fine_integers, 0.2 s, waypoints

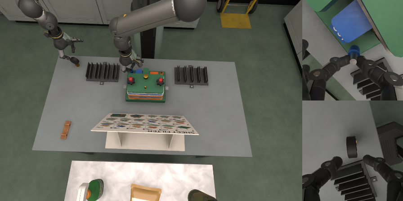R 287 -435 113, 0 0 -100, -96 29 0, 33, tips 0 -26 145, 23 102 130, 0 25 147, -23 102 129. L 353 -87 98, -6 5 -100, 77 -63 -8, 5, tips 0 13 144, 23 -77 145, 0 -9 146, -23 -81 144. Base. Camera 869 26 906, -37 1 -93, -3 100 3
28681,-43485,11281,18773,-25181,-16,3335,0,-2623,14494,2303,10223,12958,0,2482,14692,-2303,10248,12917,35349,-8703,9844,-27655,-13190,534,492,0,1347,14396,2303,-7722,14515,0,-915,14607,-2303,-8130,14362,0,0,0

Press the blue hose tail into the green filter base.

28678,-43495,11283,18768,-25186,-20,3300,0,-2633,14488,2303,10139,12988,0,2492,14686,-2303,10233,12931,34948,-8889,9426,-27623,-13233,585,0,0,228,13926,2303,-7743,14502,0,1092,13587,-2303,-7805,14527,32,49,5
